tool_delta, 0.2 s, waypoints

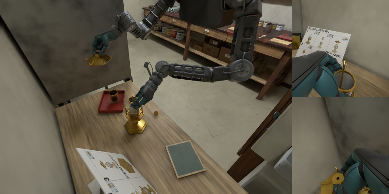R -259 320 714, -30 69 -66, -91 0 42, 13, tips 14 27 124, 15 66 126, 7 45 62, -10 43 56. L -68 505 530, -68 73 -9, 3 15 99, 50, tips 15 -12 125, 24 -77 126, 6 -77 125, -10 -43 56. Camera 690, -1 66 75, 100 2 0

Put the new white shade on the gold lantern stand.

R500500499500500500487t503521494i504479493m500500500r500500500 L497498501495500496485t502483498i499508499m500509498r500500500
